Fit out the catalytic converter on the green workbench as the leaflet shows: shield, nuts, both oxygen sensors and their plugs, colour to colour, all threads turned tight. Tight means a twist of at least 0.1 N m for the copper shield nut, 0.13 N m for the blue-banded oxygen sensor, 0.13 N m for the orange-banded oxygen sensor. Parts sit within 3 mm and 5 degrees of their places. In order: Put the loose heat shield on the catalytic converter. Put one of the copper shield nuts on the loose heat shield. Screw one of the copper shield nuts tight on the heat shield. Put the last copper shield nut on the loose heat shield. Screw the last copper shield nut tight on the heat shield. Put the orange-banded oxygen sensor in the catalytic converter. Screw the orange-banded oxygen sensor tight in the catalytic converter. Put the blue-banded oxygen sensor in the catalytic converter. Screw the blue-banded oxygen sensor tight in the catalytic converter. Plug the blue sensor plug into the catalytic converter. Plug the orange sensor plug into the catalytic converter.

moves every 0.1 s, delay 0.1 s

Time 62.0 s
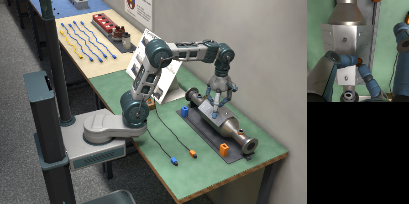C535 R576737582499600500403499524008t500487657i597500656m500514657r402500656e508665566

R514500499
hold
hold
R500499501
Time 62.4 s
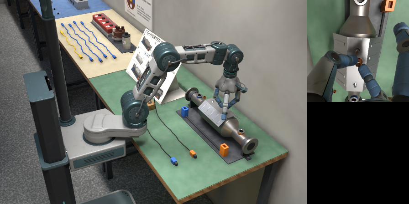C535 R581737582500600500403500523008t500487657i597500656m500514657r402500656e511667566

hold
hold
R501501498
R503503496499500500500
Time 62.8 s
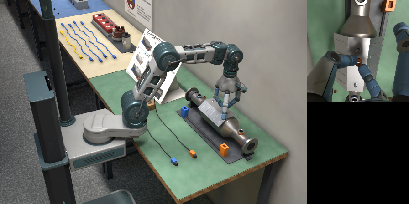C535 R582737582500600500403500523008t500487657i597500656m500514657r402500656e511667566

R505505494
R506507493499500500500
R505508494499500500500
R503507496
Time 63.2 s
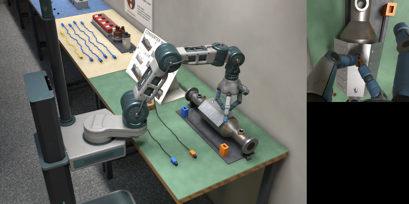C535 R584739579500600499403500523008t500487657i597500656m500514657r402500656e513668566

R501506499
R500505500
R500504500
hold
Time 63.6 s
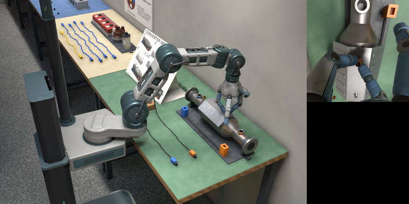C535 R584741579500600499403500522008t500487657i597500656m500514657r402500656e514668566

R500501500
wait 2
R499500499501523500500
R499500499502546499500
R499500499501556499500
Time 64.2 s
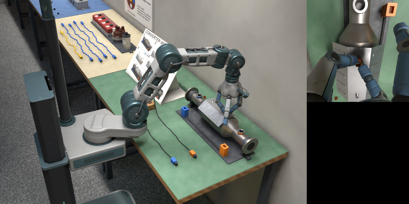C535 R584741578500600499410500543008t500487657i597500656m500514657r402500656e513668566

R499500500500557500500
R499500500500557501500
R499500500500557501500
R499500500500557502500
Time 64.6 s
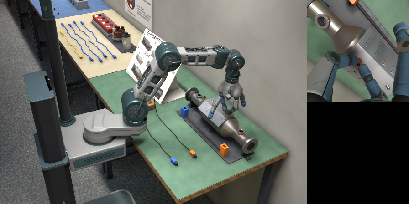C535 R584741578500600500470500596008t500487657i597500656m500514657r402500656e513668569

R499500500500557503500
R499501500501556503500
R499501500502556504500
R499500500502557503500
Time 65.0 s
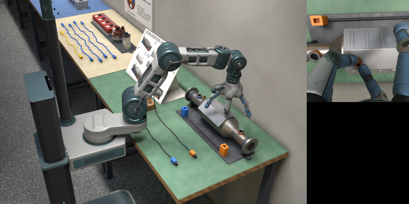C535 R584742578497600502550500586008t500487657i597500656m500514657r402500656e515669570

R499500500501557502500
R499500501500556500500
R499501501499556499500
R499500502497557499500
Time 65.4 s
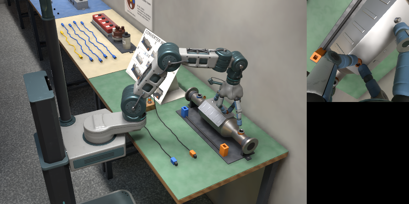C535 R584742578499600505598500521008t500487657i597500656m500514657r402500656e513668572

R500500502497557500500
R500501502497557501500
R500500501498556501500
R501500501499556501500
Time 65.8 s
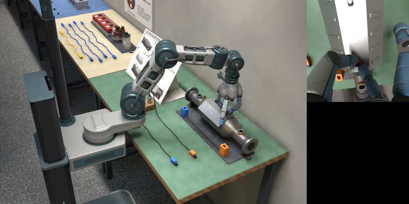C535 R583742578501600501581500442008t500487657i597500656m500514657r402500656e511668576

R501501501499557501500
R501501501499557501500
R501500501499557501500
R501500500500557502500
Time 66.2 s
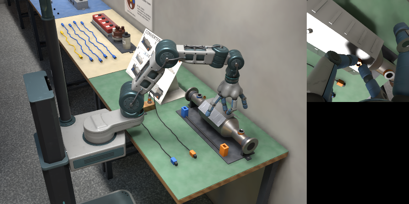C535 R583742578499600500513500401008t500487657i597500656m500514657r402500656e513670579

R501501500501556503500
R501501499502555503500
R501500499502552503500
R500501499502535502500
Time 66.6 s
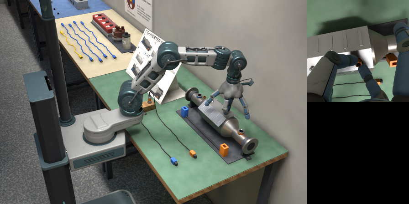C535 R584742579496600503437500422008t500487657i597500656m500514657r402500656e515672577

R500501499
R500500499501503500500
hold
hold
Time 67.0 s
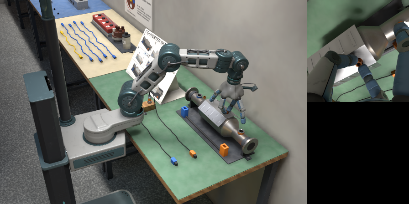C535 R584742578496600505421500438008t500487657i597500656m500514657r402500656e515672575

hold
Rt500504498m500493496
Rt500501500m500499500
Rt500498500m500502500
R500501500t500496500m500504500
Rt500494500i506500497m500506500r494500497
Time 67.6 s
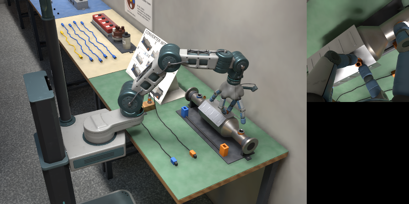C535 R584742578496600506421500438012t500485657i597500656m500516657r402500656e515672575

Rt500493500i516500491r485500491
Rt500496500i518500490r480500487
Ri515500491
R500499500499489500500i513500491r488500491
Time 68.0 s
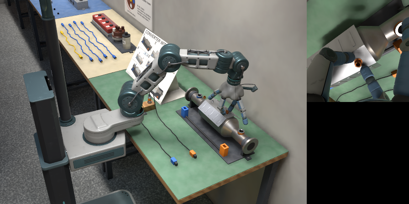C535 R584742578496600506421500438023t500479657i614500647m500521658r385500645e515672575

R501499500498468498500i509500493r492500494
R501500501498452497500r494500495
R499500502498446496500i504500496
R499500501499445496500
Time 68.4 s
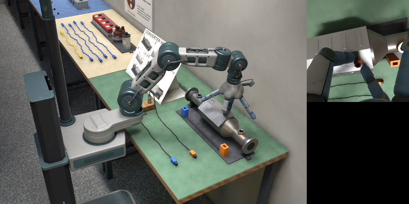C535 R584742578497600502470501405023t500479657i622500640m500521658r376500639e514672579

R499499500499444497500
R500499500499444498500
R500500500500445499500
R500500500500445500500
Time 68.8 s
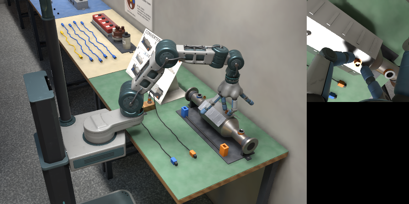C535 R584742578500600500548500412023t500479657i624500639m500521658r376500638e512669578

R500500500501445500500
R500500500502445499500
R500500499503445499500
R500500499504445499500
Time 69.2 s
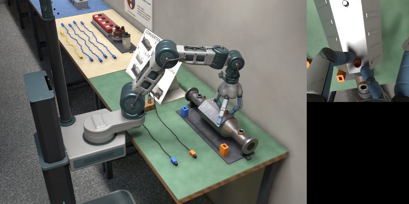C535 R584742578501600503597500474023t500479657i624500639m500521658r376500638e512668575

R500501499505445500500
R501501499504445501500e510506490
R501500499502445501500
R500500501500445500500
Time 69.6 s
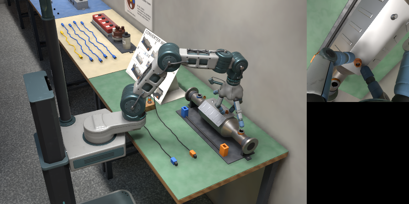C535 R584742578496600506585500552023t500479657i624500639m500521658r376500638e516670571

R499500501498446498500
R499500501498446496500
R499500501498445496500
R500500500499445496500
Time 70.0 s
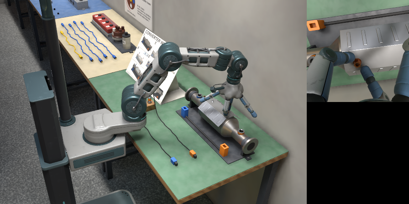C535 R584742578497600501522499597023t500479657i624500639m500521658r376500638e514669572

R500499500500445497500
R499500500500445498500
R500500500500445499500
R500500500500445499500
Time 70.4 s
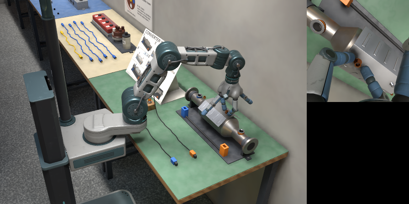C535 R584742578500600500445500584023t500479657i624500639m500521658r376500638e513668569

R500500500501445499500
R499500500502455499500t500505500m500495500
R500500499501476499500
Rt500505500m500495500
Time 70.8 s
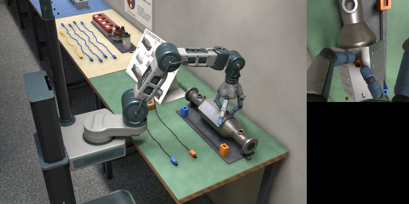C535 R584742578500600502407500537017t500482657i624500639m500518658r376500638e513667566

Rt500505500m500495500
Rt500505500m500495500
Rt500505500m500495500
Rt500502499m500496498
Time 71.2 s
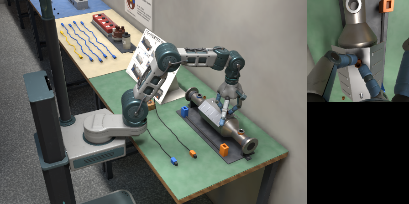C535 R584742578501600502407500537010t500486658i624500639m500515659r376500638e513667566

Rt500504497i498500502m500491495r503500502
Rt500507495i494500505m500487492r507500506
Ri493500506
R500499500500510500500t500508496i493500506m500487493r507500505
R500499500499531501500i493500505r507500505
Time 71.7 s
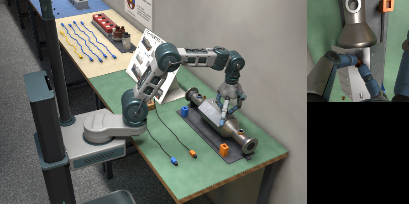C535 R584742578501600502409500541008t500486657i617500644m500514657r383500644e513667566

R500499501498548501500i493500505r507500505
R500499501499555501500i493500505r507500505
R500499500499555501500i493500505r507500505
R500500500499555501500i493500505r507500504
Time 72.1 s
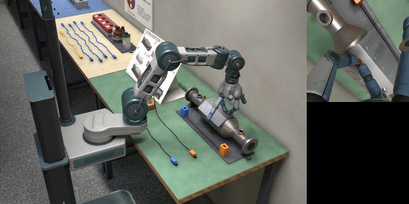C535 R584742578500600500461500592008t500486657i610500650m500514657r391500649e513668570

R501500500500555502500i495500503r507500504
R501499500500555503500i499500501r508500504
R501500500501555504500i503500498r508500504
R500500500502555504500
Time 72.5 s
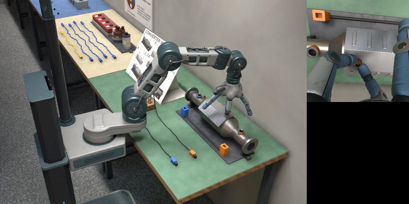C535 R584742578496600502539500592008t500486657i606500652m500513657r399500654e515669572

R500500499503555503500
R500500499502555502500
R499499500501555501500
R499500500499555500500
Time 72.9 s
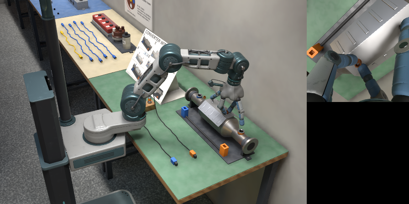C535 R584742578497600507593500535008t500486657i609500651m500513657r402500656e515670571

R500500501497555499500
R500499501495555500500
R500499501495555501500
R500500501496555502500
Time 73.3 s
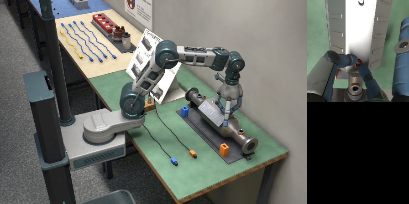C535 R584742578501600502590500457008t500486657i609500651m500513657r402500656e512668576

R500500501498556501500
R500500501499555501500
R500499500499555501500
R500500500499555501500
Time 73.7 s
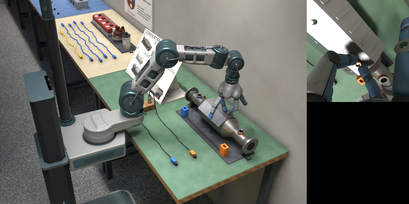C535 R584742578499600500532500405008t500486657i609500651m500513657r402500656e512670579

R501500500500555502500
R501499500501555504500
R501500500501554505500
R501500500502551504500
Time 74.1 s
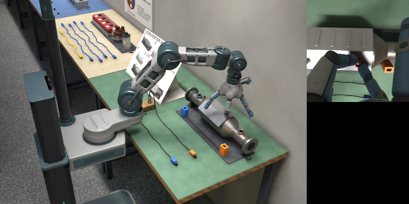C535 R584742578495600502454500411008t500487657i609500651m500514657r402500656e515673578

R500500499502544503500
R500500499502527502500
hold
hold
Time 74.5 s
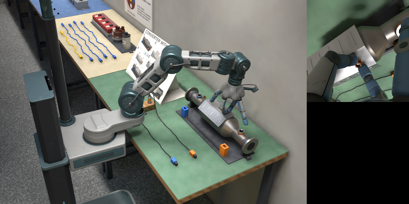C535 R584742578494600506421499438008t500487657i609500651m500514658r402500656e517673573

hold
Rt500505497m500490495
Rt500501500m500497499
Rt500499500m500501500
Rt500497500m500504500
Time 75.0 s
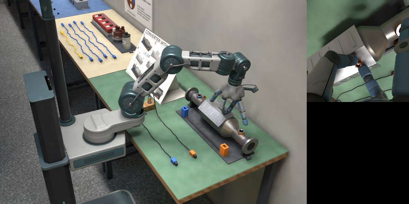C535 R584742578494600507422500438010t500486657i609500651m500515658r402500656e518673572

Rt500495500i501500499m500506500r498500499
Rt500493500i508500494m500507500r487500493
Rt500495500i507500495m500505499r485500491
Ri506500495m500502500r485500491
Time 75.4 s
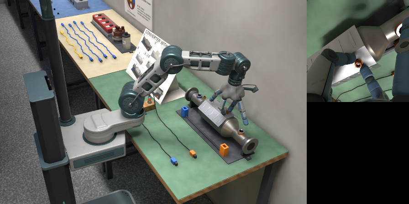C535 R584742578494600507422500438023t500480657i614500647m500521658r394500651e518673572

R500500500500496499500i506500495r487500491
R500499500499479498500i507500494r490500493
R500499501498462497500i508500493r491500493e492495513
R500499502497451496500r494500495
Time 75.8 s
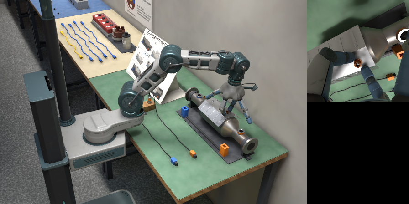C535 R584742578495600505442501418024t500479657i621500641m500521658r380500642e516672575

R499499500497446495500r496500496e490490507
R499500501498445496500
R499500500499445497500
R500500500500445498500
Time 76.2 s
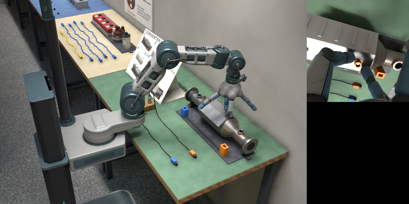C535 R584742578499600500517500402024t500479657i624500638m500522658r376500638e513669576

R500499500500445499500
R500499500501445499500
R500500499502444499500
R500500499503445499500
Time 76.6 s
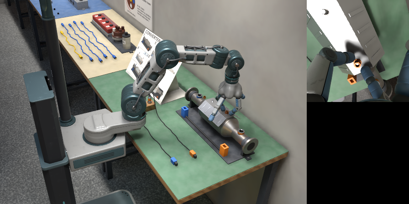C535 R584742578501600501583500445024t500479657i624500638m500522658r376500638e512668573

R500500499504445499500
R500500499505445500500
R500500499505445500500
R500501499503445501500
